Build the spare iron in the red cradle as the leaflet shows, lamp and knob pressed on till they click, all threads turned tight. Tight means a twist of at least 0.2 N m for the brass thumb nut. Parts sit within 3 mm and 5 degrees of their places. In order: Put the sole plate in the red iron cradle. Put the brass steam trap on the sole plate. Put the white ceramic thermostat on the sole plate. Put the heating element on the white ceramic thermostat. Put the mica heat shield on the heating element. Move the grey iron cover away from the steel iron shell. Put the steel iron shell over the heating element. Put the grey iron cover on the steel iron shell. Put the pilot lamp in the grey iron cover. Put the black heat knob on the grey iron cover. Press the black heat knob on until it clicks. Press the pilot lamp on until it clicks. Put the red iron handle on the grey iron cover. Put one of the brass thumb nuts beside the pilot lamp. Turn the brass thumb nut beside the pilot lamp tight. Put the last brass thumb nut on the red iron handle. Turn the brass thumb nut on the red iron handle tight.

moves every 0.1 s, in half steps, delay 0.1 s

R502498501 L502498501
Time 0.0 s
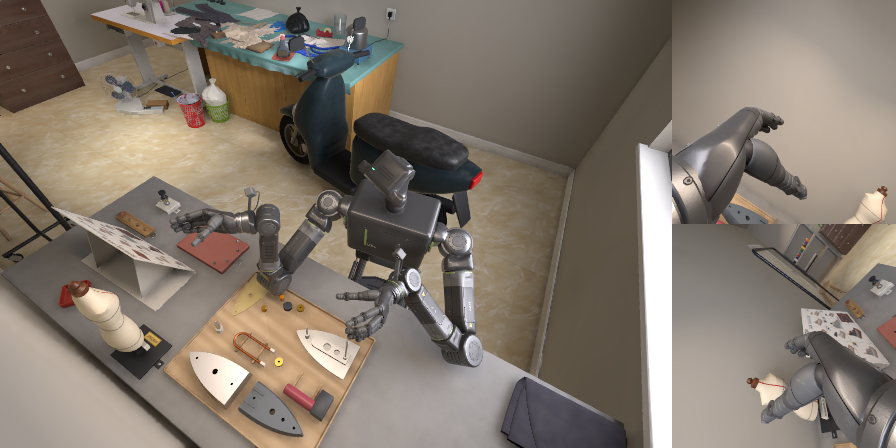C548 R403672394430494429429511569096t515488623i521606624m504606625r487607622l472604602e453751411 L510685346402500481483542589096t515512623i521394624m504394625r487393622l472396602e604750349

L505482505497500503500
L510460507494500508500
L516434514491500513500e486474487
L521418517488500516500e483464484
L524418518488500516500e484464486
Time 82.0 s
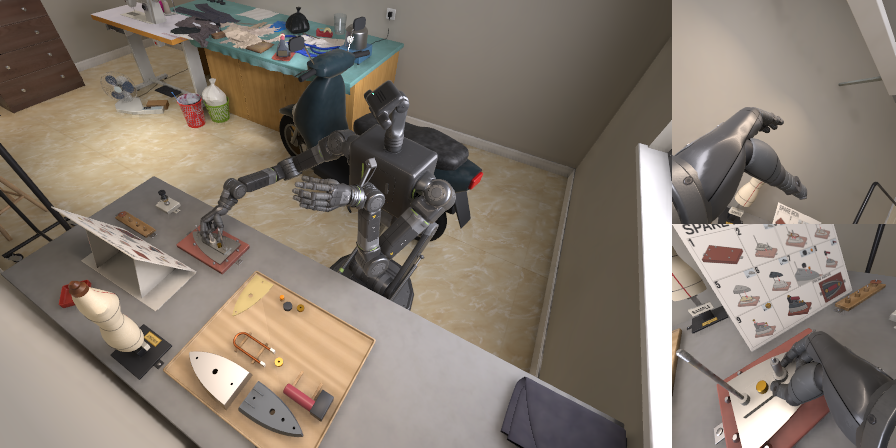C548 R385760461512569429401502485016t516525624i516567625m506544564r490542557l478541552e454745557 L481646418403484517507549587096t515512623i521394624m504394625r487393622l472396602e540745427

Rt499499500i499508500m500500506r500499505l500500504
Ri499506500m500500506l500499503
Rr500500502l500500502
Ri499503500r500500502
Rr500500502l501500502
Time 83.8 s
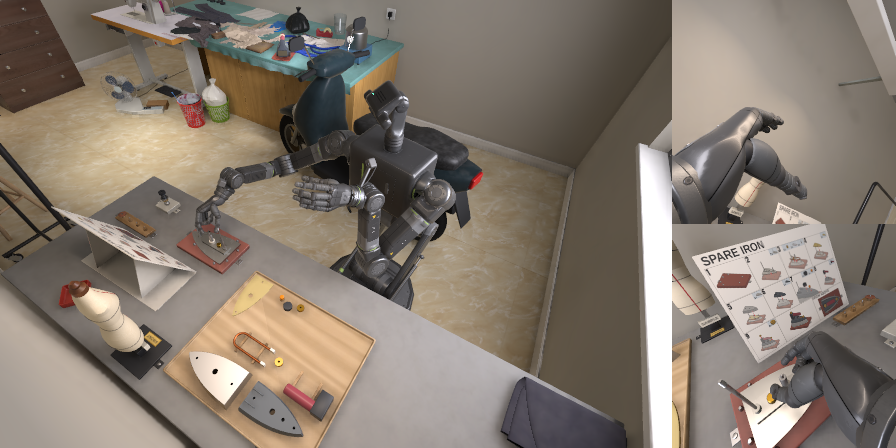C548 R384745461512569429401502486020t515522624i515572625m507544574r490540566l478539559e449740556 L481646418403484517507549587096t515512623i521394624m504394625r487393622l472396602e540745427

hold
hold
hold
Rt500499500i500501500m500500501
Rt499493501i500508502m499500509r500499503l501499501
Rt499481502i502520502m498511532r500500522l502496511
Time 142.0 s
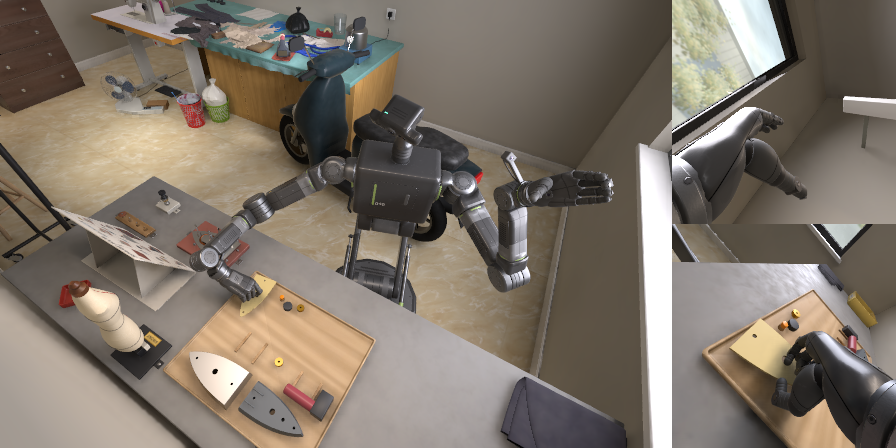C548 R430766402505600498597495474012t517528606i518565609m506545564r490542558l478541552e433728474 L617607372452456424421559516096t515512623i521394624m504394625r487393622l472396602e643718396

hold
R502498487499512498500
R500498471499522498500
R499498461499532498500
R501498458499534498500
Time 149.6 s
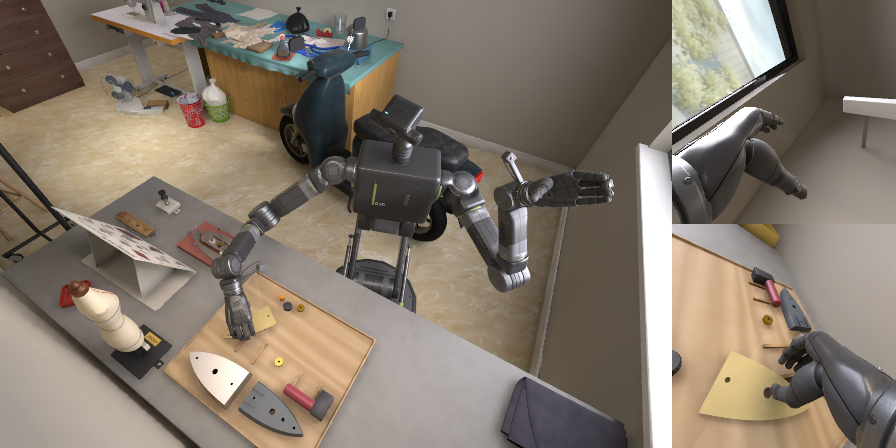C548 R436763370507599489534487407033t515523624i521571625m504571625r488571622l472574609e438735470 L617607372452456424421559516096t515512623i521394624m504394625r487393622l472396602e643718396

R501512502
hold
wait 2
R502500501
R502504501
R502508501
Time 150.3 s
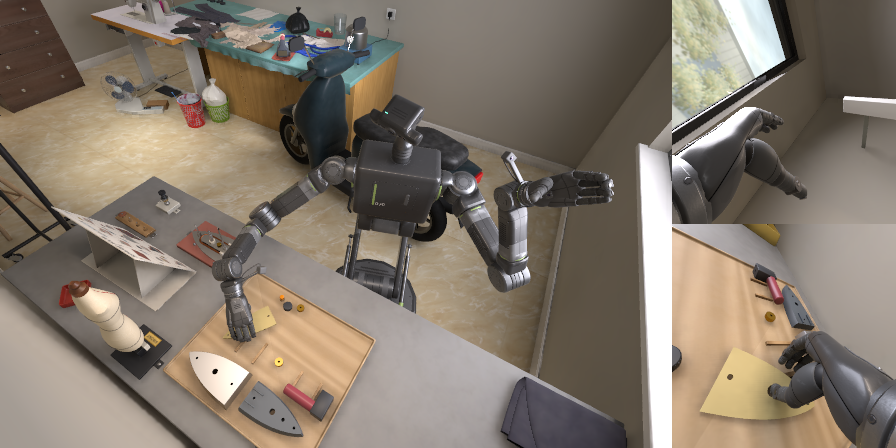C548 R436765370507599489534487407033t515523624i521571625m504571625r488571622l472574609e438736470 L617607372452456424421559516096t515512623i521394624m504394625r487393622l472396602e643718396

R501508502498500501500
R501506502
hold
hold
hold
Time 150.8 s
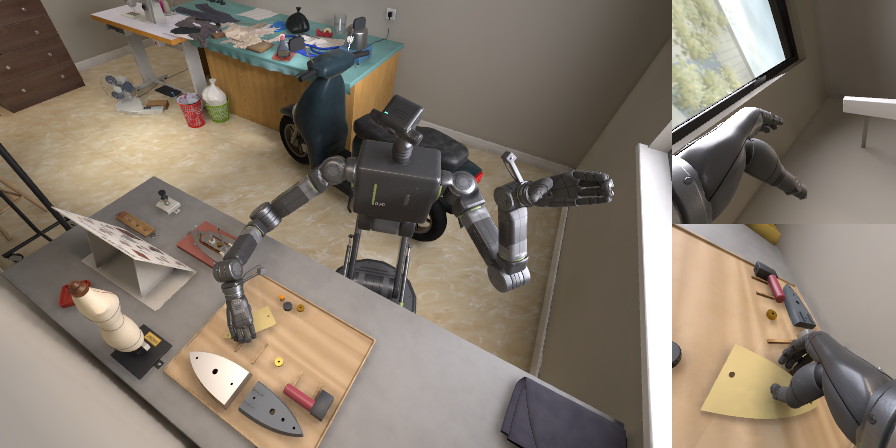C548 R436767370507599488534487407033t515523624i521571625m504571625r488571622l472574609e439737471 L617607372452456424421559516096t515512623i521394624m504394625r487393622l472396602e643718396

hold
R502500501
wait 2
Rt500503500i500498500m500497500r500497500l500497500
Rt500505500i500496500m500495500r500495500l500495500
Rm500495500r500495500l500495500
Rt500505500i500496500m500495500r500495500l500495500
Rt500499500i500496500m500495500r500495500l501495500
Rt500499500i500496500m500499500r500495500l501495500
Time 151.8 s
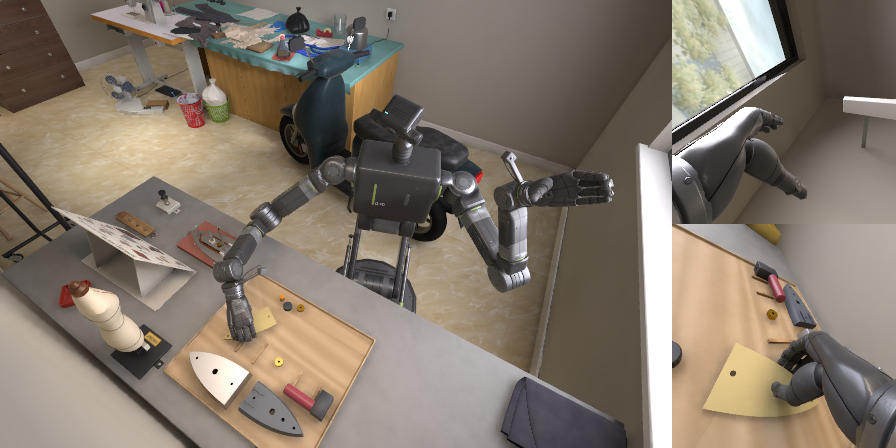C548 R436768370507599488534487407025t515526624i521567625m504566626r488566622l472568609e439737471 L617607372452456424421559516096t515512623i521394624m504394625r487393622l472396602e643718396

Rt501505499i500499500m500499499
Rt501511498i500498499m500499499l500498500
Rt502517496i500496498m500496498r500498499
Ri500494498
Rt501515496i500493498m500495498r500497499l500499500
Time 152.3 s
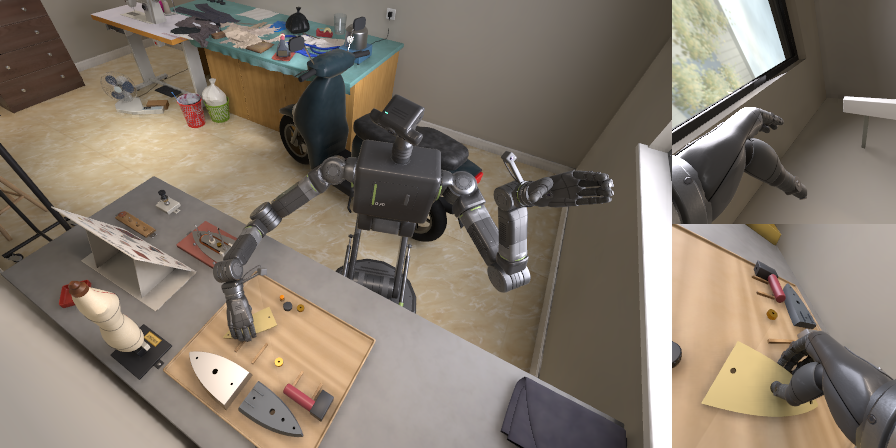C548 R436768370507599488534487407023t515527624i521566625m504565625r488562622l473563609e439737471 L617607372452456424421559516096t515512623i521394624m504394625r487393622l472396602e643718396

Rt500514496i500492498r500498499
hold
Rt499514496
hold
hold
R501490502
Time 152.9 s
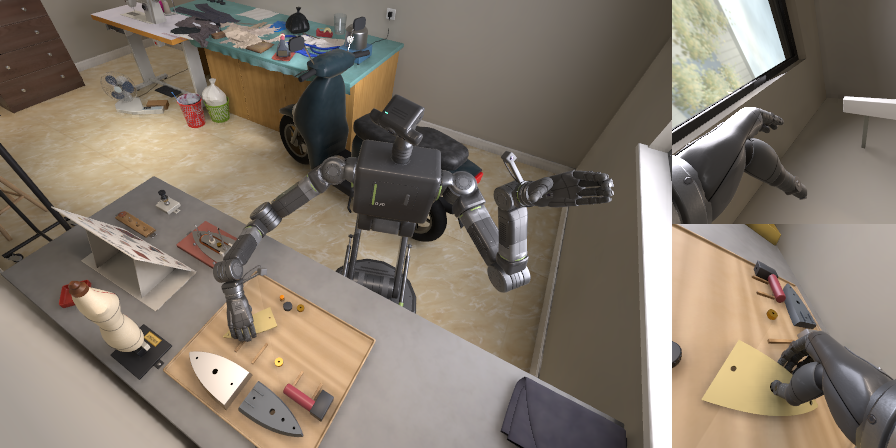C548 R436768370507599488534487407022t516528624i521566625m504565625r487562621l473562609e439737471 L617607372452456424421559516096t515512623i521394624m504394625r487393622l472396602e643718396

R501480502
R501470498502508499500
R502470493502518499500
R504478486504526501500
R504490484504532501500
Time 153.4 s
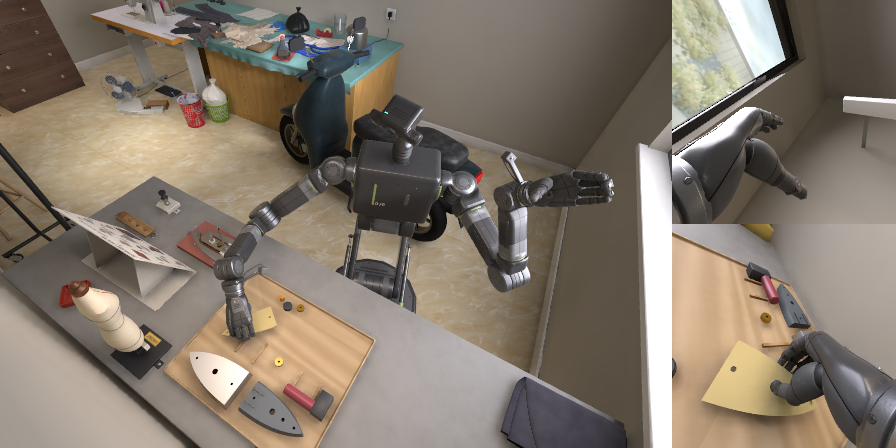C548 R436763369506599489527488404022t516528624i521566625m504565625r487562621l473562609e438736470 L617607372452456424421559516096t515512623i521394624m504394625r487393622l472396602e643718396

R505496482504534501500
R504498484504534501500
R503496482504534501500
R503498482504534499500
R503498482504534499500
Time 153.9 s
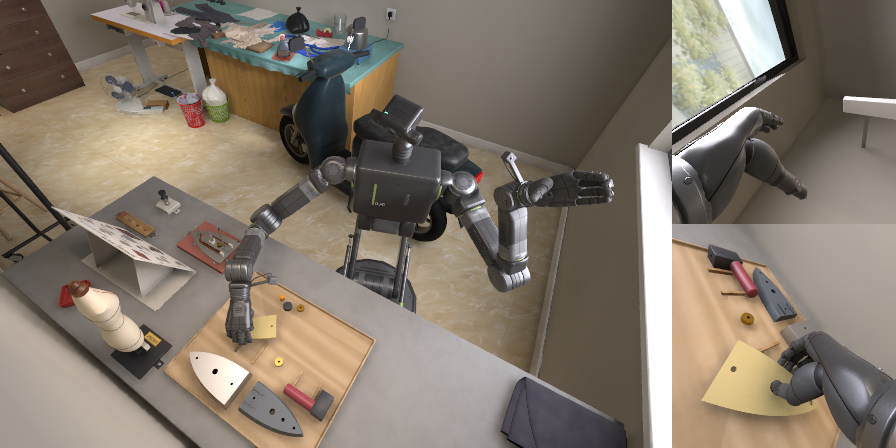C548 R437763364503600492499492400022t515528624i521566625m504565625r487562621l473562609e440736467 L617607372452456424421559516096t515512623i521394624m504394625r487393622l472396602e643718396

R504498484504534501500
R504498484506534500500t498514496m500495499r501499500
R503498482506534500500
R503498482506534500500
R503498482504534501500
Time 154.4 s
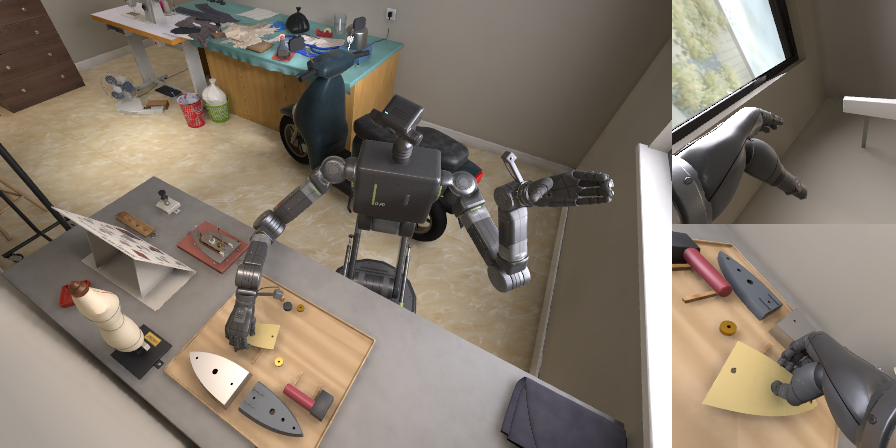C548 R437763360501600496470497405022t514528624i521566625m504565626r488563622l473562609e443738461 L617607372452456424421559516096t515512623i521394624m504394625r487393622l472396602e643717396

R504498484504534501500
R504498484504534501500
R504498484504532501500
R502498487504526499500
R502498493502516499500
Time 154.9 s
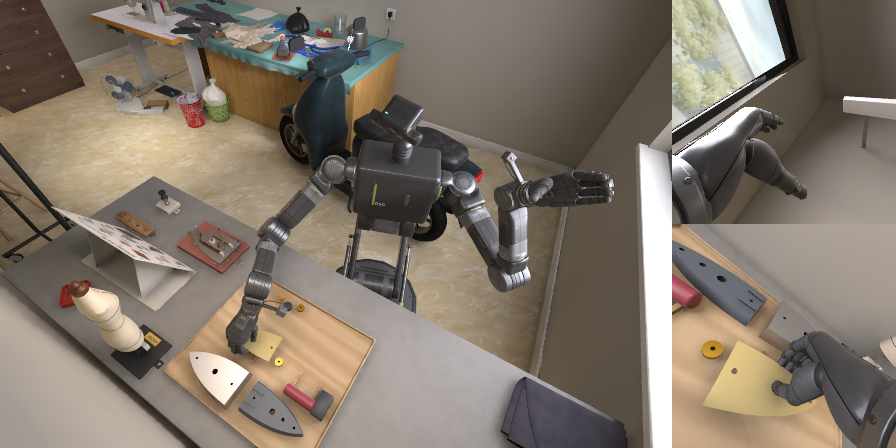C548 R438764356501600499444500417022t514528624i521566625m504565626r488563622l473562609e449738453 L617607372452456424421559516096t515512623i521394624m504394625r487393622l472396602e643717396

hold
R501498502
Rt501513496
hold
hold
hold
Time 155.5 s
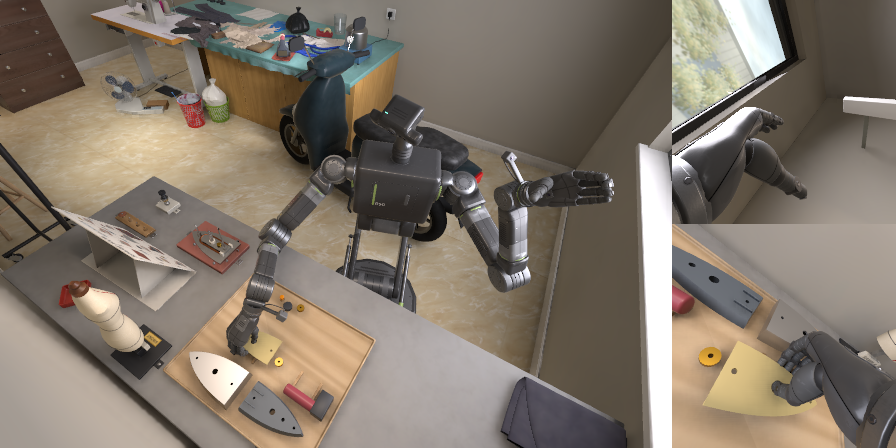C548 R438764355501600500441500420022t514528624i521566625m504565626r488562622l473562609e450738450 L617607372452456424421559516096t515512623i521394624m504394625r487393622l472396602e643717396

hold
R500498500501502502500
R499502498503502503500
R498506494504504505500
R496508495502504506500
R499508496502504506500
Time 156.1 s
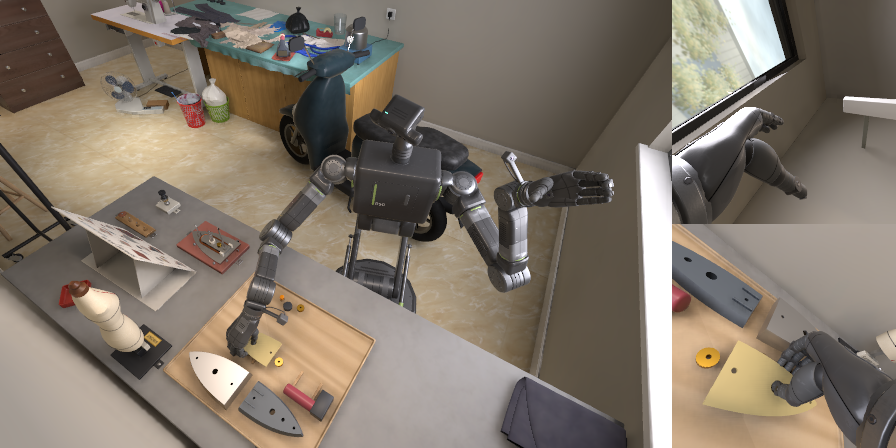C548 R437765354498600502439500421022t514528624i521566625m504565626r488562622l473562609e451738449 L617607372452456424421559516096t515512623i521394624m504394625r487393622l472396602e643717396

R499508498
R501508498
R500508500501500502500
hold
hold
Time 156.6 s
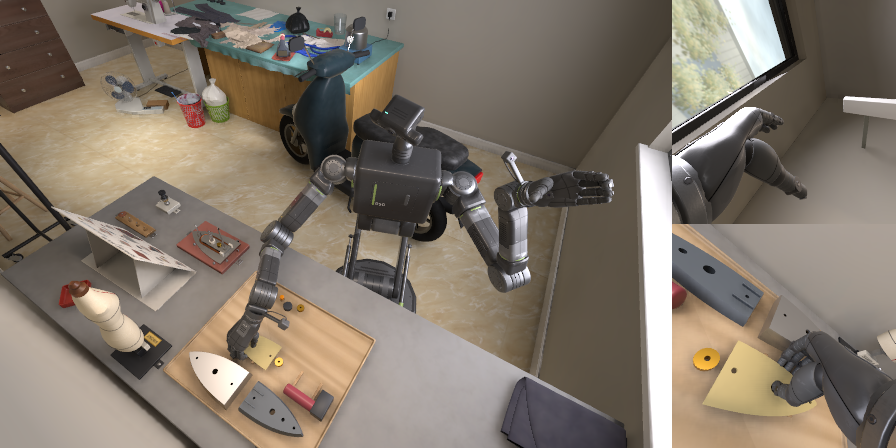C548 R437768353496600503438499421022t515528624i521566625m504565626r488562622l473562609e452738448 L617607372452456424421559516096t515512623i521394624m504394625r487393622l472396602e643717396

hold
hold
hold
R499500502
Rm501494497r499498500
hold
R501498502
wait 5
Rt500508498i500496499m500497499
Rt500501500i500499500m500499500r500499500
Rt500499500i500501500m500501500r500501500l500501500
Rt500499500i500502500m500502500r500502500l500502500
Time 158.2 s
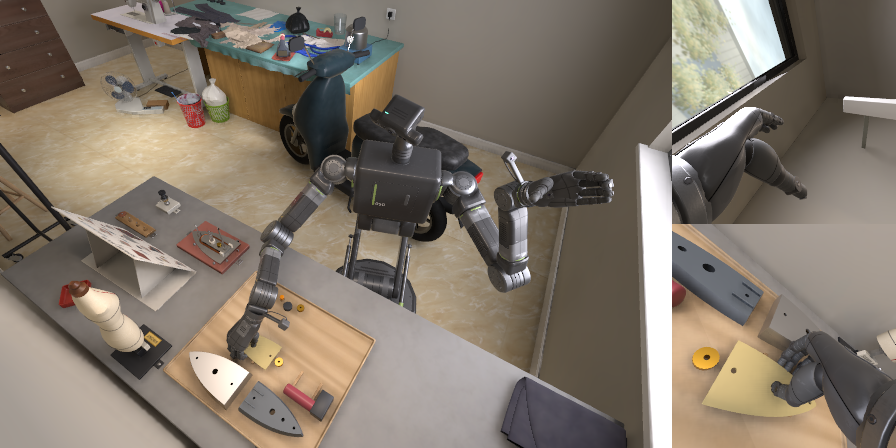C548 R437768353495600503438499421024t515526624i521566625m505565625r487561622l473562609e452738448 L617607372452456424421559516096t515512623i521394624m504394625r487393622l472396602e643717396

Rt500498500i500503500m500503500r500503500l500503500
Rt500498500i500503500m500503500r500504500l500504500
Rt500498500i500502500
Ri500501500r500503500
Ri500499500r500503500
Ri500499500
hold
Rr500501501
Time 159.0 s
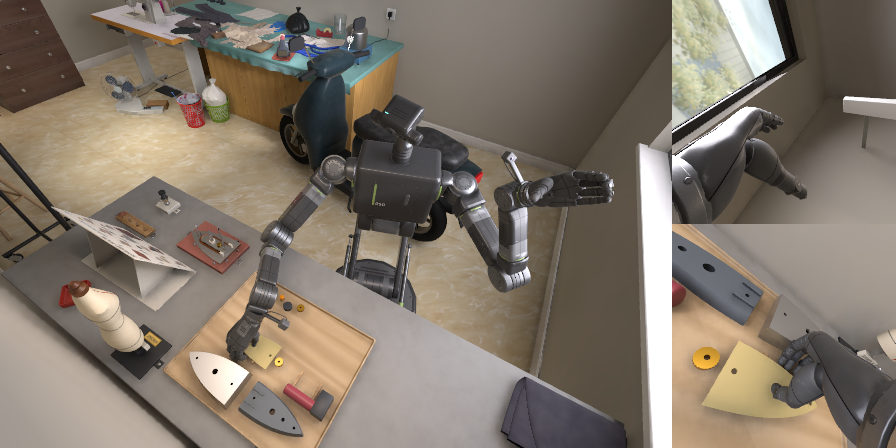C548 R437768353495600503438499422030t515523624i521568625m505569625r487567621l472567609e452739448 L617607372452456424421559516096t515512623i521394624m504394625r487393622l472396602e643717396

Rr500500501
R499496502
R499490502
R501484502
R500478500r500499500
R501480502i500501500m500501500r500503499l500504500
R501484502m500502500r500504499l500506500
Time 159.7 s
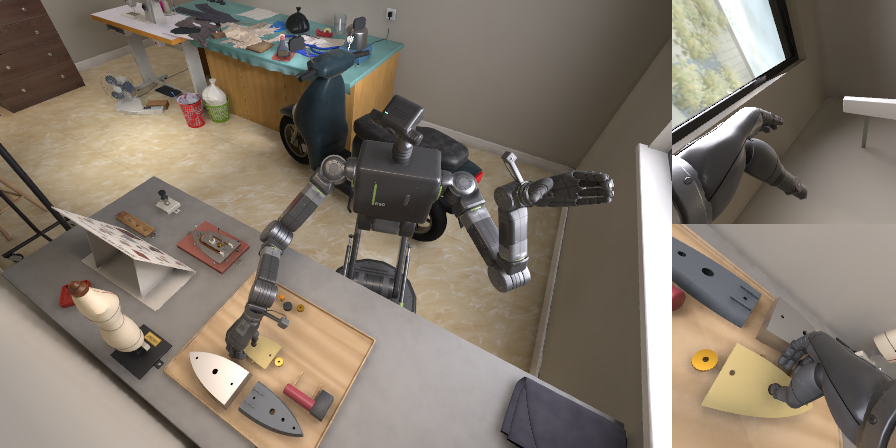C548 R437765353495600503438499422030t515523624i521568625m505569625r487567622l472567609e452738448 L617607372452456424421559516096t515512623i521394624m504394625r487393622l472396602e643717396

hold
Ri500501500
hold
Rm499500500
R507494504499496498500t500495500i500506500m499505500r500505500l500505500
R520486511497490497500t500489500i500511500m500510500r500511500l501509500
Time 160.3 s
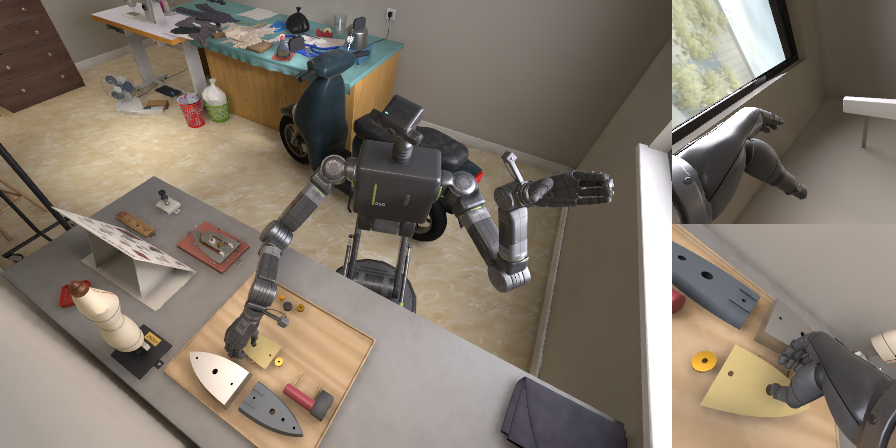C548 R437764353496600503438499421032t515523624i521570625m504571625r487571621l472573609e452737448 L617607372452456424421559516096t515512623i521394624m504394625r487393622l472396602e643717396

R530480517496484495500t500484500i500516500m500515500r500515500l500515500
R534480517496484493500t500482500i500517500m500517500r500517500l501514499
R527482513496486495500t500482500i500518500m500518500r500517500l500514497
R515490508t500486500i500514500m500514500r500514500l500511496
Rl499508496
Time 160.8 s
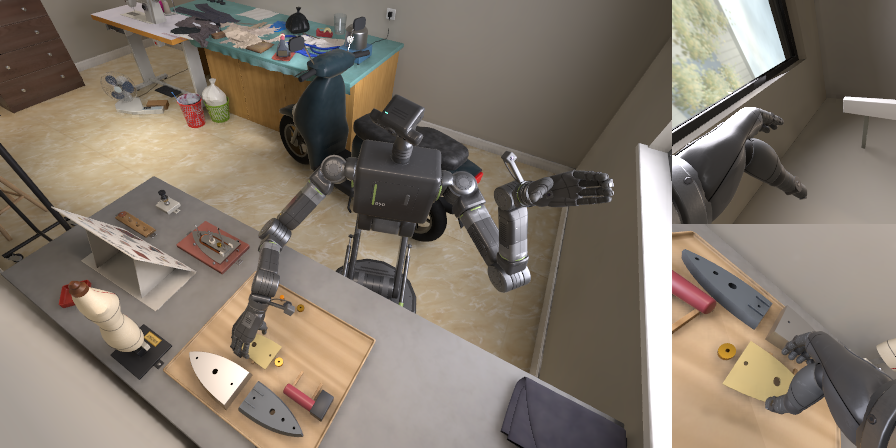C548 R443760356499600500447499415079t515500624i521594625m504594626r487594622l473593608e450739451 L617607372452456424421559516096t515512623i521394624m504394625r487393622l472396602e643717396

hold
hold
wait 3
R500516500
R500534500
R501540502
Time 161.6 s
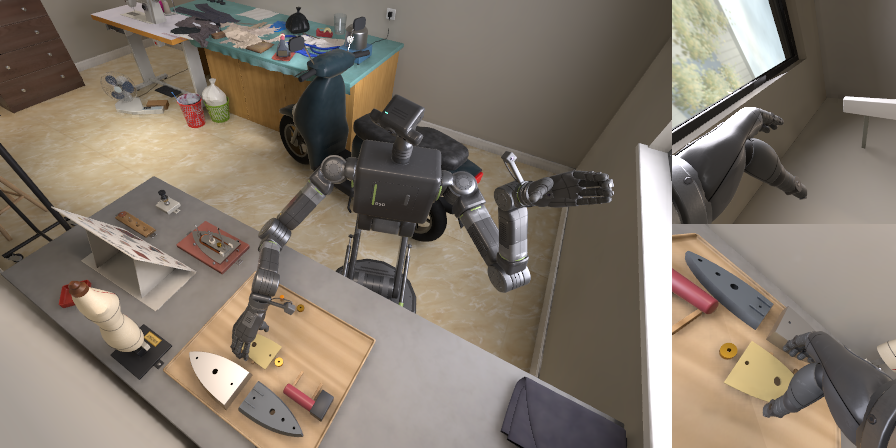C548 R443761356500600500448499415090t515495624i521600625m504599626r487600622l473596606e450739452 L617607372452456424421559516096t515512623i521394624m504394625r487393622l472396602e643717396

R501530502
R501514502
hold
hold
hold
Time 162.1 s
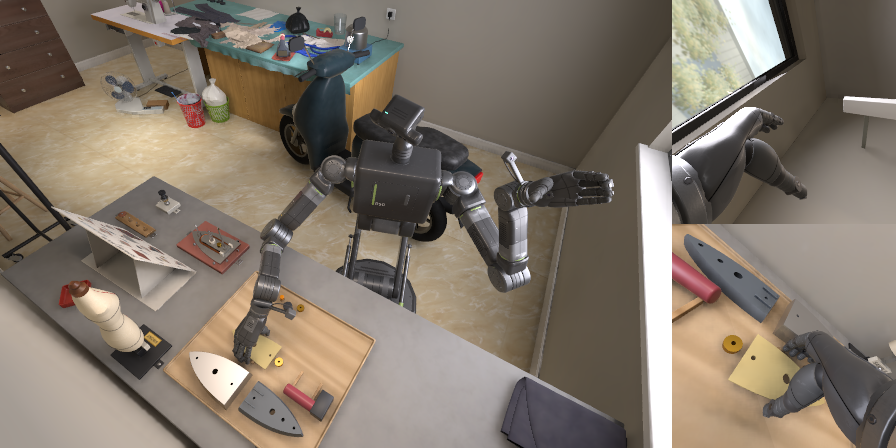C548 R444768356500600500448500415090t515495624i521600625m504599626r487600622l473596606e451741453 L617607372452456424421559516096t515512623i521394624m504394625r487393622l472396602e643717396

hold
Rt500505500i500494500m500496500r500495500l500495502
hold
Rt500505500m500496500r500495500l500494502
Rt500504500i500495500m500495500r500495500l500495501
Rt500505500i500495500r500495500l499497500
Ri500495500m500495500r500495500l499500499
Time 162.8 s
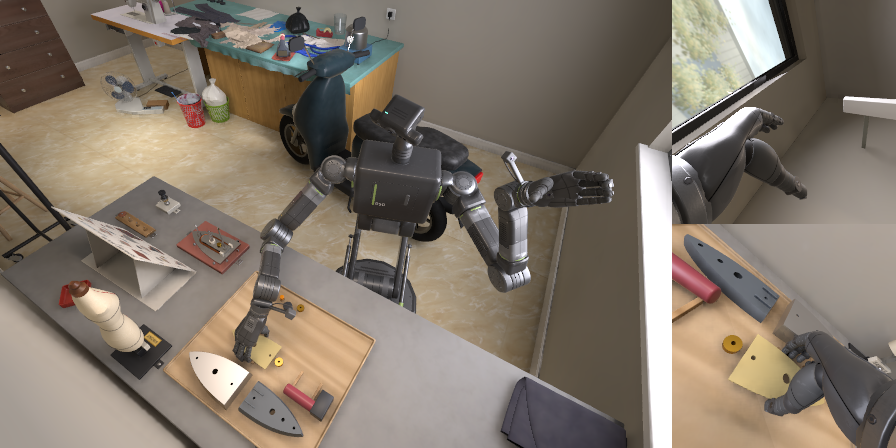C548 R444768356500600500448500415077t515501624i521592625m504593626r487593622l474585610e451741453 L617607372452456424421559516096t515512623i521394624m504394625r487393622l472396602e643717396

Rt500499500i499500500m500495500r500495500
Rm500495500r500495500l499503498
Rm500495500r500495500l499503498
Rt501509501i500495501m500500499r500497500l499504498
Rt501516500i500492500m500499499l499504498
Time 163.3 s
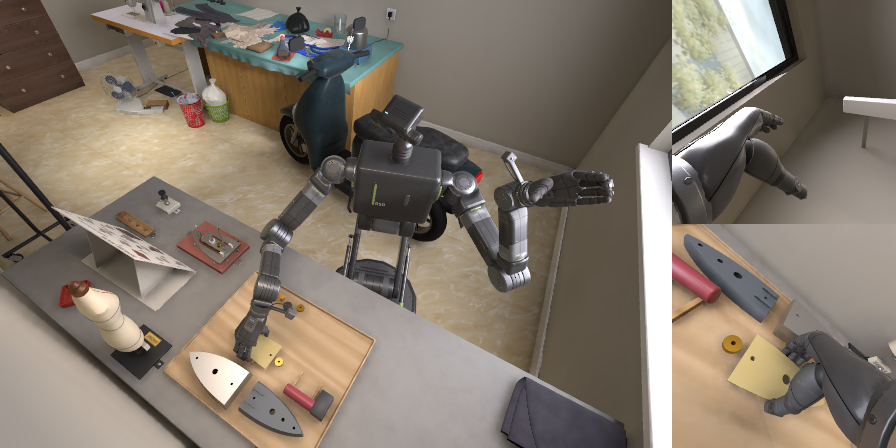C548 R443768356500600500448500415075t515499624i520592625m504588626r487585621l473582611e451741453 L617607372452456424421559516096t515512623i521394624m504394625r487393622l472396602e643717396

Rt501522500i500489500m500498499l499504498
Rt500519500i500490500m500496500r500497500l499504498
Ri500488500m500494500l499503498
Rl499503498
Rl499503498
hold
R501494502
R501480502
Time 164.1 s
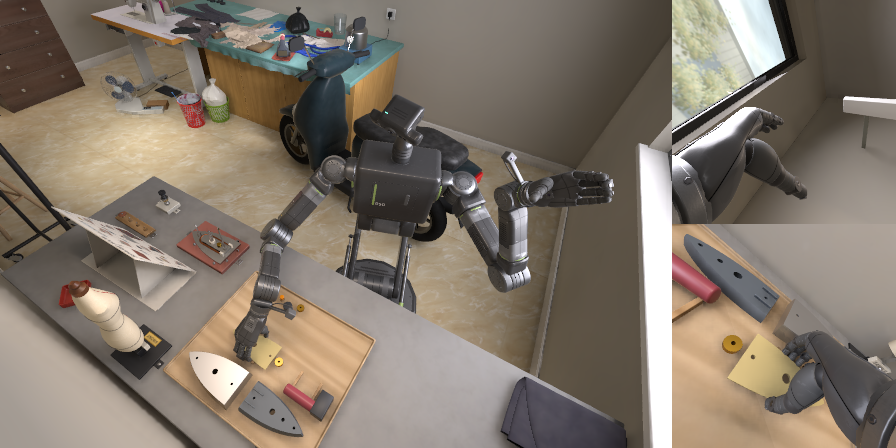C548 R443768356500600500448500415071t515503625i520590625m504588625r487585622l473582611e451741453 L617607372452456424421559516096t515512623i521394624m504394625r487393622l472396602e643717396

R499460504
R492436517
R483422534
R468424561
R455440583
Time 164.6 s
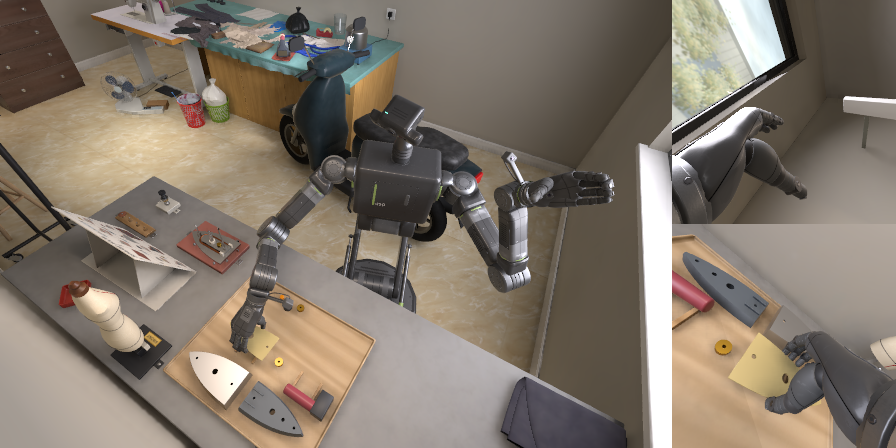C548 R441755360499600499448499415071t515503625i521590625m504588625r487584622l473582611e448738453 L617607372452456424421559516096t515512623i521394624m504394625r487393622l472396602e643717396

R448454596
R445460601501498498500
R447462600e452470593
R445462601e455464598
R447462600500500500500e464464600
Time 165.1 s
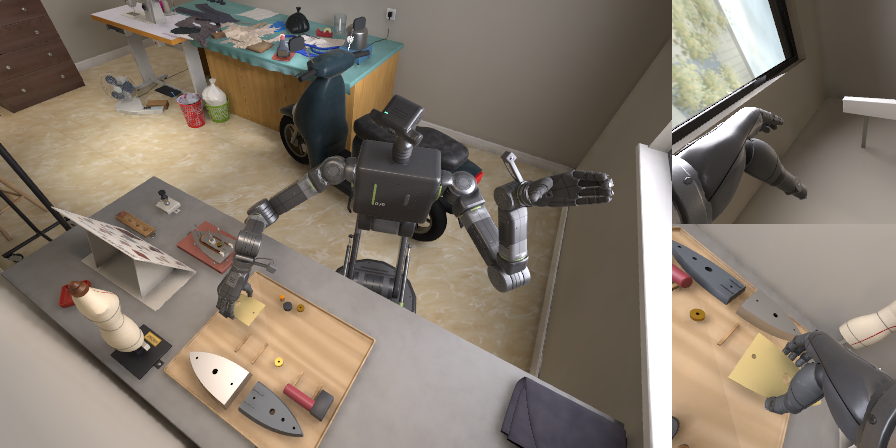C548 R428745383500600500448500414071t515503625i521590625m504588625r487584622l473583611e436733472 L617607372452456424421559516096t515512623i521394624m504394625r487393622l472396602e643718396

R446462603e472466599
R447460600t499519500r501498500l499503498e482470597
R447460598e494484581
R447460598e508506564
R447464600e515518552
